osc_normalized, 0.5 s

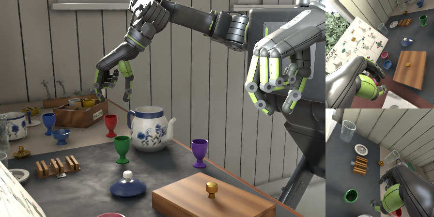R 519 -211 161, 0 -1 -100, 85 -53 0, 28, tips 15 17 125, 15 76 125, 6 43 74, -10 40 66, -21 39 60. L 524 277 232, 0 0 -100, -76 65 0, 13, tips 15 -33 125, 24 -60 125, 6 -61 126, -10 -40 66, -21 -39 60. Base. Camera 982 597 363, -59 -77 -25, -79 61 -1

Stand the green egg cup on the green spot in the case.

[0.043, 0.237, -0.334, 0.002, -0.006, -0.161, 0.43, 0.000, 0.000, 0.000, 0.000, 0.000, 0.000, 0.000, 0.000, 0.000, 0.000, 0.000, 0.000, 0.000, 0.000, 0.000, -0.001, 0.003, 0.000, 0.000, 0.000, 0.000, 0.73, 0.000, 0.000, 0.000, 0.000, 0.000, 0.000, 0.000, 0.000, 0.000, 0.000, 0.000, 0.000, 0.000, 0.000, 0.000, 0.000, 0.000, 0.000]
